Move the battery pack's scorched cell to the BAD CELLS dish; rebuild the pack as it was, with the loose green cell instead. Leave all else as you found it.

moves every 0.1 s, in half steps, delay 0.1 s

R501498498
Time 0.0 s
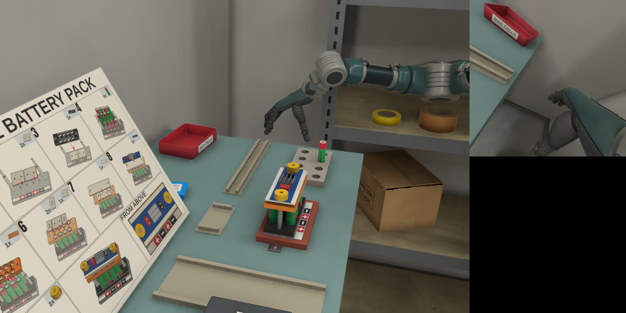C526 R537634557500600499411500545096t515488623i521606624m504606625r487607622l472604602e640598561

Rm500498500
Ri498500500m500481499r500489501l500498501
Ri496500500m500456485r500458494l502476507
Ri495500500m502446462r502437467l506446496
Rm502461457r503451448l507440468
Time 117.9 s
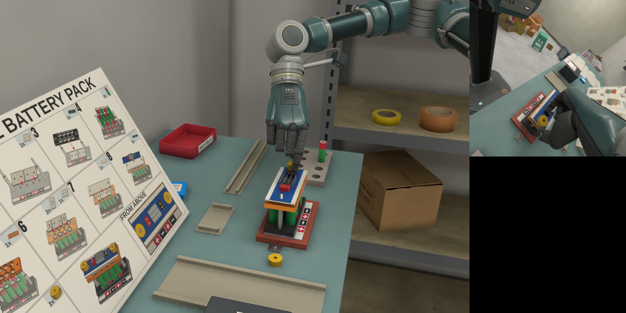C526 R528602454501600500487500401020t515523624i515571625m506543574r490540566l479539560e600541505

R501500494501602502500
R501498494499590503500
R501498494501584502500
R502498496501580502500
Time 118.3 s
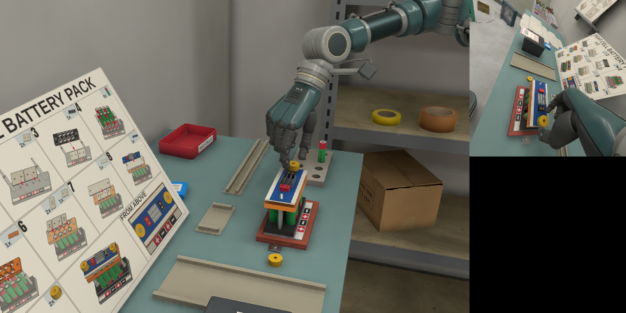C526 R528602454500600500427500432020t515523624i515571625m506543574r490540566l479539560e615540508

R502498496500576500500e514500500
R501500497500576500500e501518504
R500500500500582500500e484526506
R499498498501588502500
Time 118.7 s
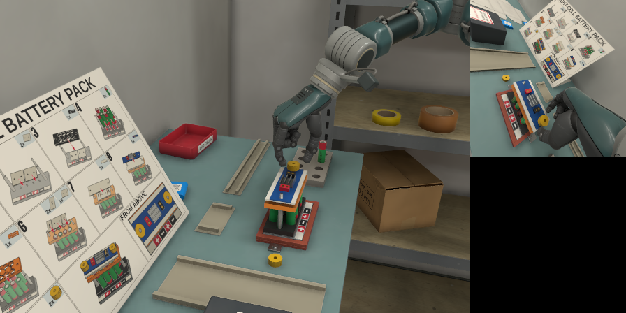C526 R529602454501600500402501479020t515523624i515571625m506543574r490540566l479539560e618540508

R499496498501594502500
R498496497501602502500
R501498497501610502500e395454461
R501500497503616501500
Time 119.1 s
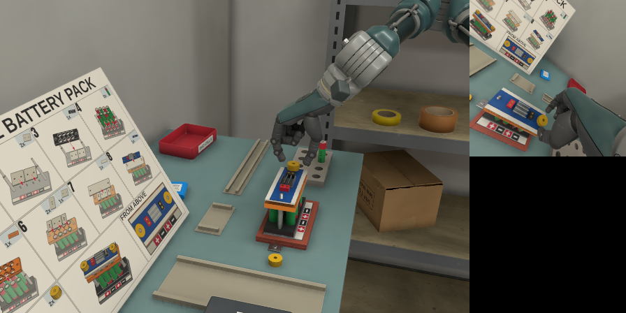C526 R528602454500600499415500553020t515523624i515571625m506543574r490540566l479539560e602535504

R501500497502614499500e388460443
R501498497502596499500
R502498499502570499500
R503498498502538499500
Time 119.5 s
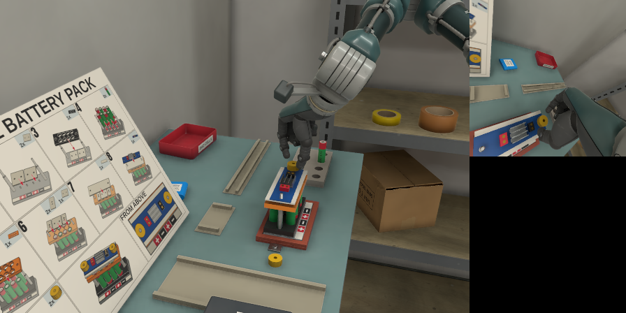C526 R528602454499600500466500594020t515523624i515571625m506543574r490540566l479539560e584530494

hold
hold
R501500497
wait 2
Rt500499500
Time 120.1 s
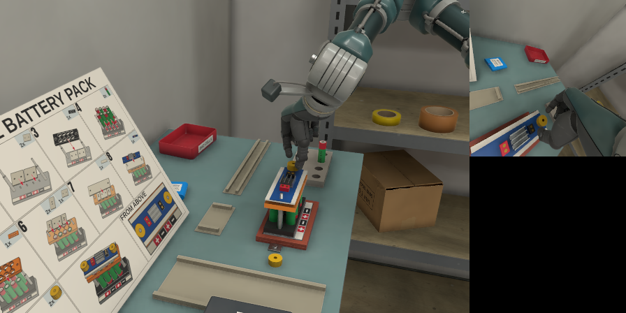C526 R528602454500600500472500596020t515523624i515571625m506543574r490540566l479539560e582529493

R501508497t500503500i500496500
R502514499
R502514499i500496500
Rt500503500i500496500
Ri500496500
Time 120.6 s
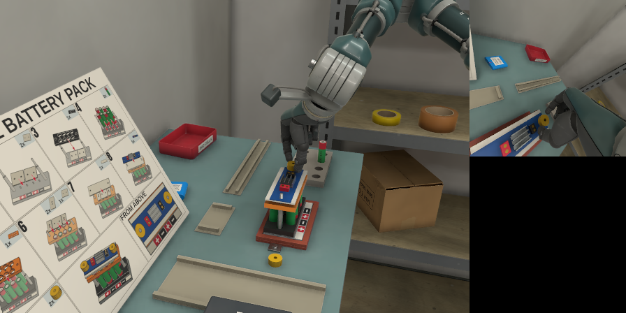C526 R528604454500600500471500596015t515526624i515567625m506543574r490540566l479539560e581531493

R501500497500496500500i500496500
R501500497500476500500t499503500i500495500
R501500497500452500500i499500500e541502526
R502498496500420500500t500503501i500501500
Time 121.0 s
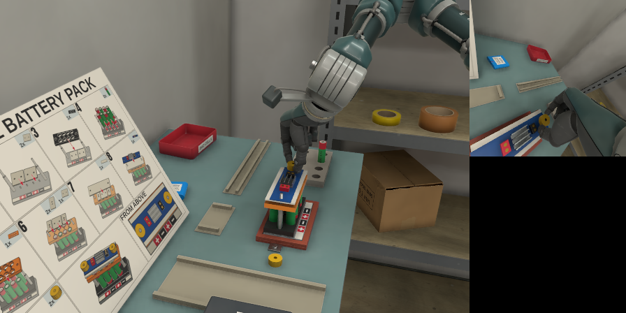C526 R528604454500600500466500594011t515528624i515564626m506543574r490540566l479539560e583531494

R502498496499396498500t500501500i500496499
R502500499499386498500t501506498i502490497m500500498r500500499l500500499e619542556
R502500499500386500500t501510497i503484496m500500497r500500497l501500497
R502500496498394501500t500513496m500500497
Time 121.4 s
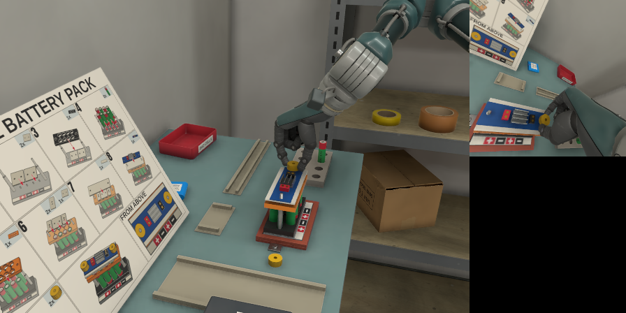C526 R528604454501600500411501546008t516530624i516563625m507543573r490540565l478539559e605538505

R502500496498402501500i502486496m500500497r500500497l501501497e584538521
R502500496498408501500t501512496m500500497r500500497l501501497
R502500496500414500500m500500497
R502500499497418499500m500500497r500501497l500500498
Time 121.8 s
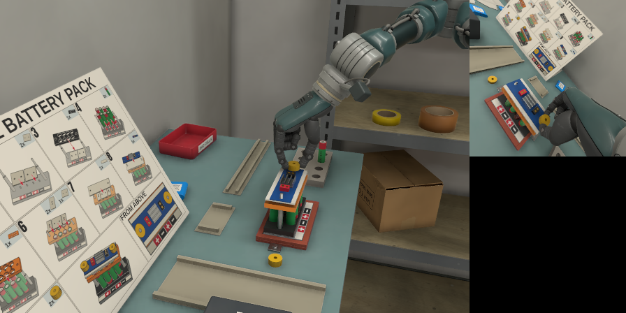C526 R528604454500600501401501487008t515531624i516562626m507544570r490540561l479540555e616542508

R501500497497420499500e499532506
R501500497498416501500t502512497m500500497r500501497l500500498e488544508
R501500497500412500500e467552505
R502500499500404500500m500500497r500501498l500501498
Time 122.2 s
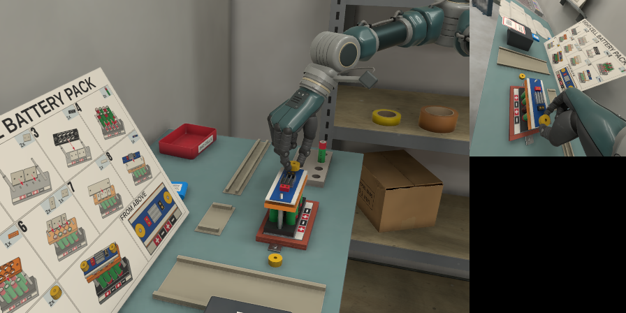C526 R528604454500600500423500436008t515530624i516562625m507544567r490541558l479540553e617548509

R502500499500392500500
R501500497500382500500
R501500497500378500500m500501499r499501499l500501499
R501500497502378499500
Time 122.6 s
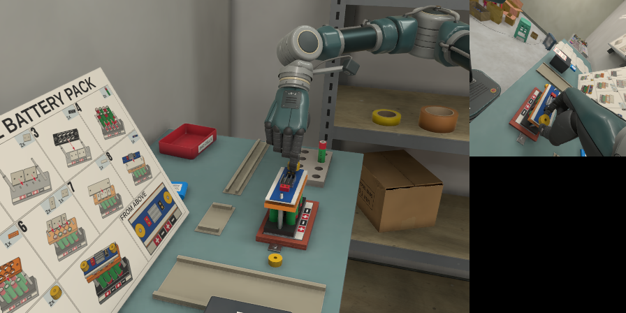C526 R528604454500600500485500401008t516530624i516562625m507544564r490542556l478541551e604554508

R501500497502378499500e400494461
R501500497502380499500e405480455
R502498499502380499500
R501498497503378501500e424470450
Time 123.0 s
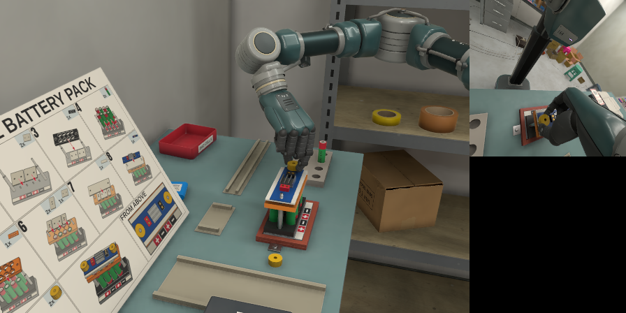C526 R528604454500600499564499423008t517530624i516562625m507545563r489543556l478542551e584554501

R499498498503378501500e436438447
R499498498503380501500e452414446
R500498500504380499500e467418450
R500498500504392499500e478446464
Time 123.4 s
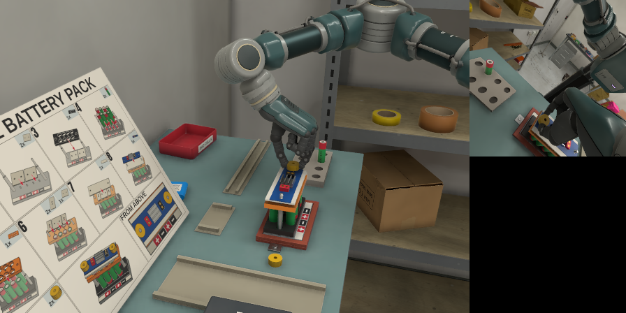C526 R528604454500600498600500496008t517530624i516562625m507545563r489543556l478542551e571543491

R500498500503414501500
R500498500503444501500
R500498500503472501500e499490496
R501498497
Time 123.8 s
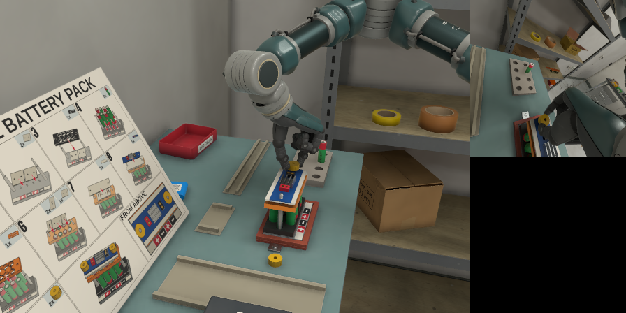C526 R528604454501600499584500554008t517530624i516562625m507545563r489543556l478542551e568537486

hold
R501498497501500502500
Rt500509498i501490497
R501498497501504502500t500503499i500496499
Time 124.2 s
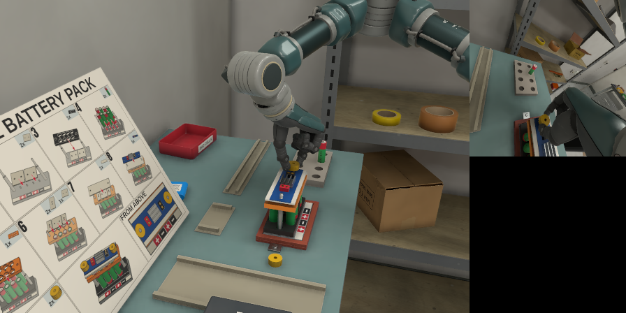C526 R528604454501600500582499557008t516530624i516562625m507545563r489543556l478542551e568536486

R502498499501506502500t500499500i500501500
Rt500499500i500501500
R501496497500506500500t500498500i500502500
R501488497500524500500t500498500i500502500
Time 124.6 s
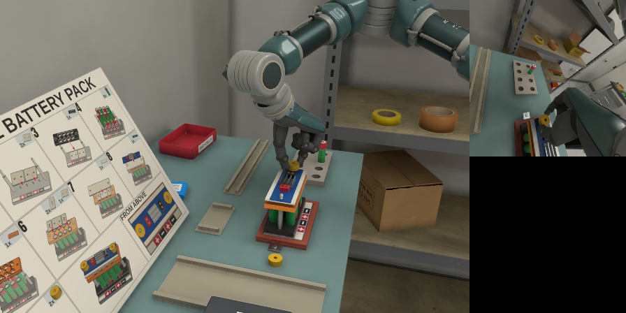C526 R528604454500600500584500555011t516528624i516564626m507545563r489543556l478542551e568536486

R501484497500548500500t500495500i500506500m500500502r500499501l500499501
R502490499500580500500i500506500m500499505r500499502l501497503e508504509
R503496498500604500500m500498507r500498506l500499504e519506518
R502498499501616502500m500499507r500499504l501499503
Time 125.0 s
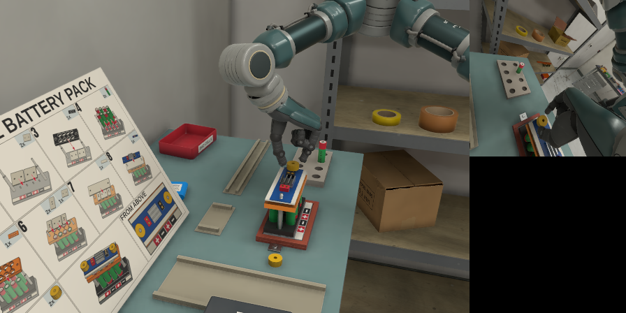C526 R528602454500600500596500526018t516524624i516569626m507544565r490542557l478540552e569536487

R502500499501618502500t499499500m499500505l501500505e544512538
R503500498500618500500m499501503r500500502
R503498498500618500500l501500504e569506546
R502500496501618502500m500500501r500500502l500500502e583520553
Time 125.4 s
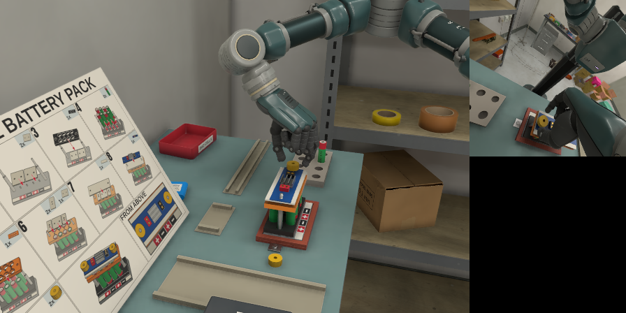C526 R528602454500600500585500447019t515523624i516571626m506543573r490541562l479539557e577538493

R502500496501620502500m500500501r500500502
R503500498499620503500r500500502
R503498498499618503500r500500502e605504536
R502500496501616502500
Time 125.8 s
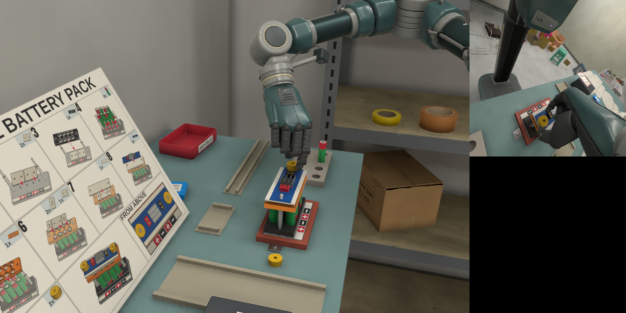C526 R528602454501600500518500402020t515523624i516571626m506543574r490540564l478539559e595541503

R501500494501612502500r500500501e589488515
R501500494501600502500
R501498494499586503500
R501498497501576502500
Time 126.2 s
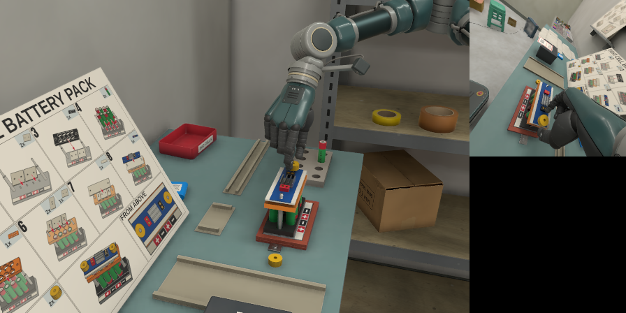C526 R528602454501600500444500417020t515523624i516571626m506543574r490540566l478539559e613539507

R501498497501574502500e528490498
R501498497500574500500e516506502
R502500496500576500500e503520505
R501500497502580499500e488524508
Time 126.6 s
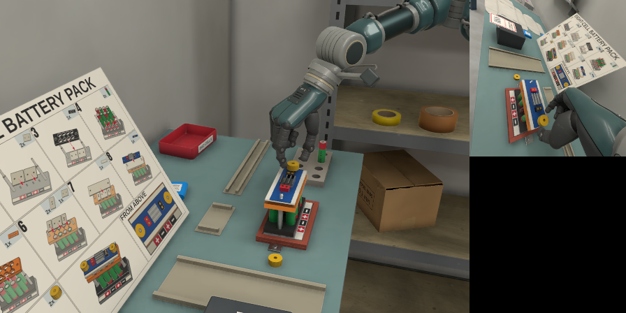C526 R528602454500600500407500462020t515523624i516571626m506543574r490540566l478539559e618538507

R499498498501586502500
R499496498501592502500
R499496498501600502500
R499498496501608502500
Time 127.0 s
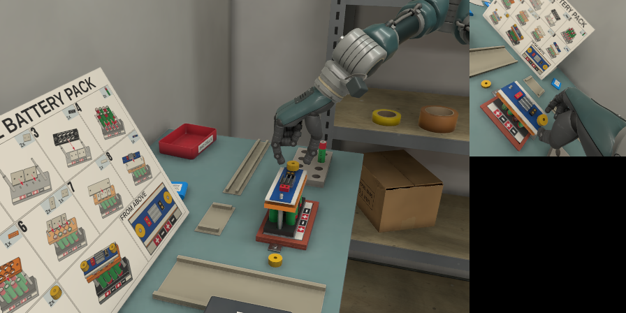C526 R528602454501600500402501521020t515523624i516571626m506543574r490540566l478539559e609536505

R499500498501616502500e386452451
R501500497503618501500
R501498497502602499500
R502498496502578499500e432484459
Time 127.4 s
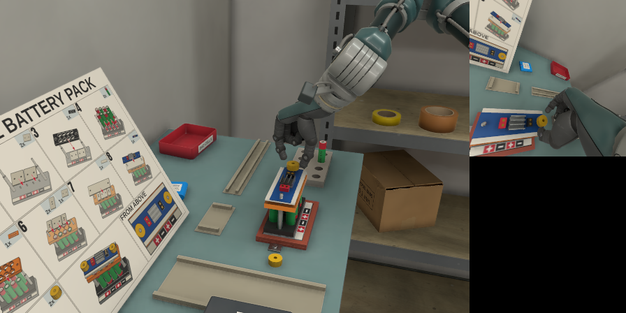C526 R528602454499600500446500584020t515523624i516571626m506543574r490540566l478539559e587529495

R503498501502546499500
hold
hold
R502500496
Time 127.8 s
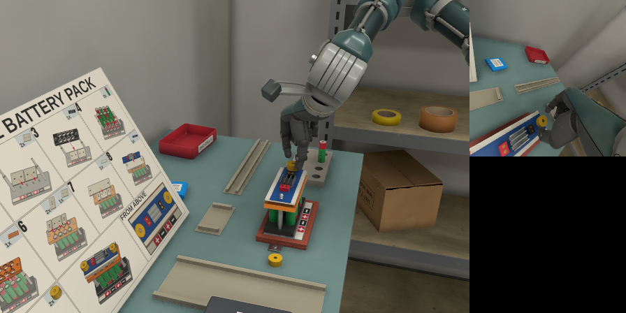C526 R528602454500600501471499596020t515523624i516571626m506543574r490540566l478539559e582527492

hold
hold
hold
R501508497t500501500i499497499
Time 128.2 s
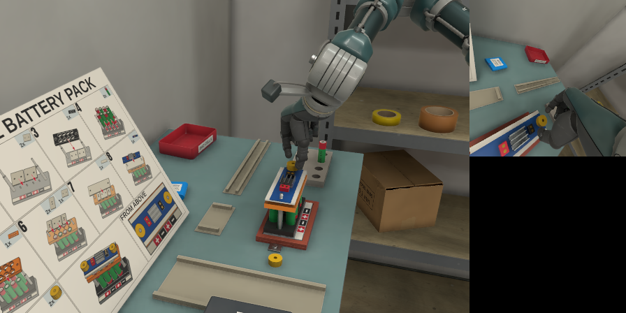C526 R528602454500600500471500596020t515523624i516571626m506543574r490540566l478539559e582527492

R499514496t500504500i499494499
R501514497
R501506497t500504500i500496500
Rt500503500i500497500
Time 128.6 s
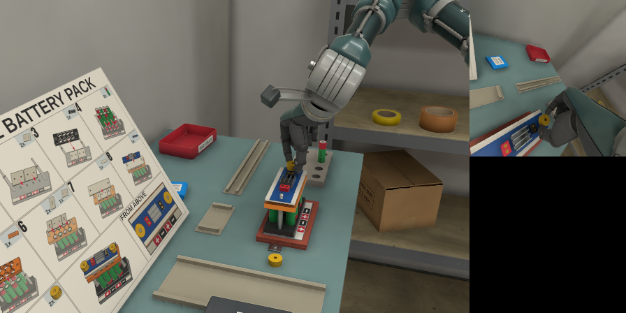C526 R528604454500600500471500596013t515527624i515566625m506543574r490540566l478539559e581528492

R501498497500498500500t500503500i500496500
R501498497500478500500t500504500i500496500
R501498497500452500500t500504500i500498500
R503500498499420498500t500501500e576514546
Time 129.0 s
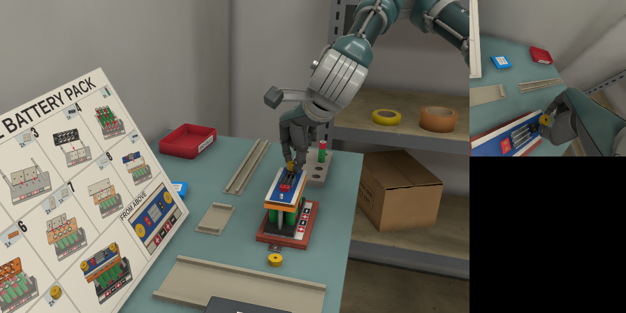C526 R528604454500600500457500590009t515530624i515564626m506543574r490540566l478539559e584529494

R503500498499396498500t501506498i501492498m500500499r500500499l501500499
R503500498498384501500t501511497i502487496m500500497r500500497l501500497e622542558
R502500499498384501500t501513496i502486495
R501500497500394500500t501513496i502485495m500500497r500500497l501500497
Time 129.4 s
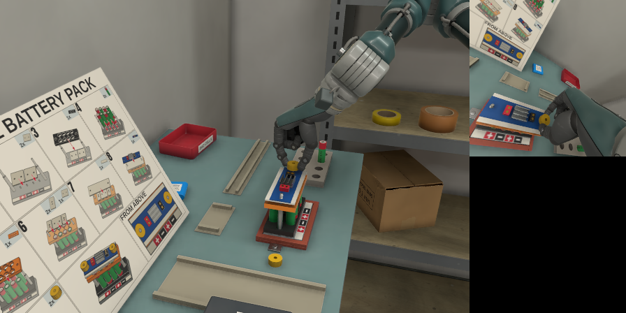C526 R528604454501600500411501545008t515531624i515563625m506543572r490540564l479539557e600534503

R501500497500404500500i502486496m500500497r500500497
R502500496500410500500m500500497l501501498e555524511
R502500496497414499500m500500497r500501497l500500498
R501500497497418499500e520530508
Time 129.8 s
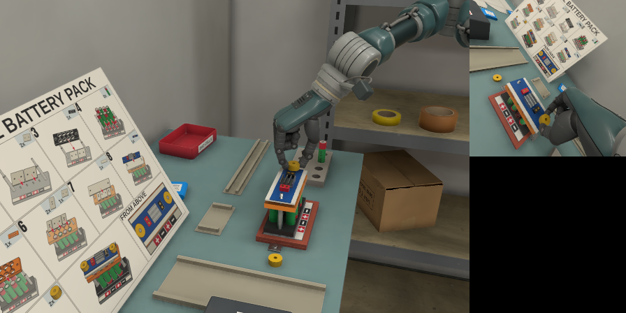C526 R528604454501600501402501480007t515531624i515563625m506544568r490540560l479540555e616541508

R499502498498420501500m500500497r500501497l500500498e501546509
R501502497500416500500e488556511
R503500498500412500500m500500497r500501498l500501498
R503502498499404498500
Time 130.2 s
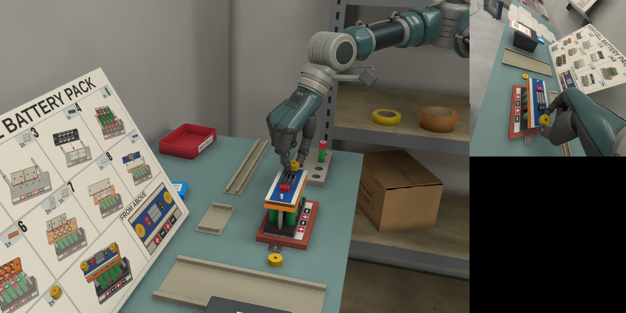C526 R528604454500600500428500430008t515531624i515562625m506544565r490541557l479540552e616548509

R501500497500392500500
R501500497500382500500m500501499r500501499l500501499
R501500497500378500500
R501500497499378498500e397502468
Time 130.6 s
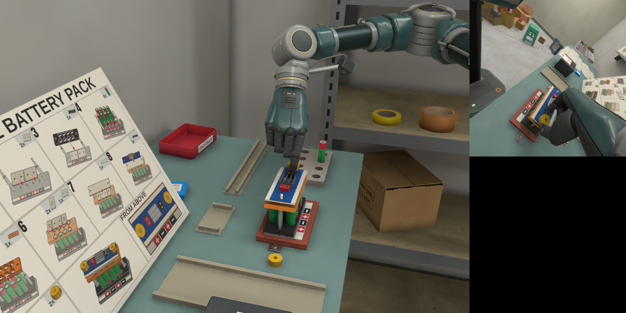C526 R528604454500600500495500400008t515531624i515562625m506544563r490542556l478541551e604552508

R501500497501378497500
R501500497502378499500e402494454
R501500497503378501500
R501498497503380501500e424472450
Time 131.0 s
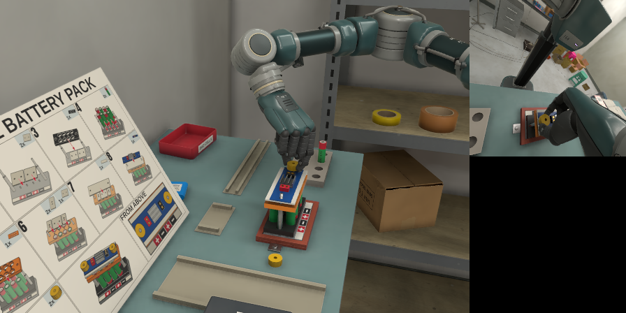C526 R528604454500600499571499430008t516531624i515562625m506545563r490543556l478541551e584553501

R501498497504380499500e435438445
R501498497504378499500e448420443
R501498497503378501500e465428451
R500498500502392499500e480442463
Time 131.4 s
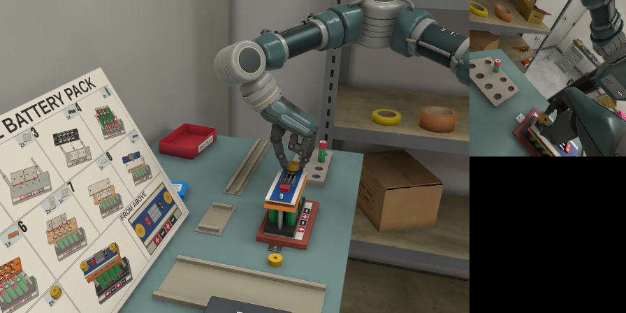C526 R528604454500600499600500506008t517531624i515562625m506545563r490543556l478541551e571543491

R500498500503414501500
R499496498503444501500
R501494497503472501500
R501492497t498513496
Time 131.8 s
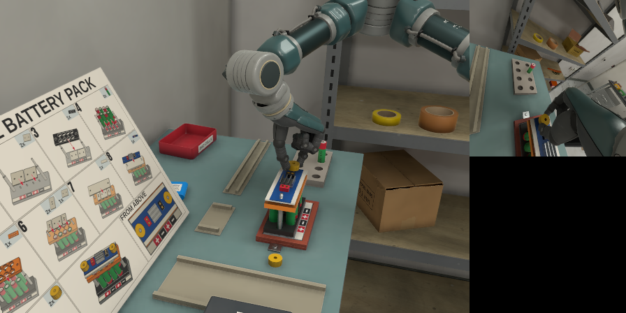C526 R528604454501600498583500555008t516531624i515562625m506545563r490543556l478541551e568535486

R501492497
hold
R502496499
Rt501512497
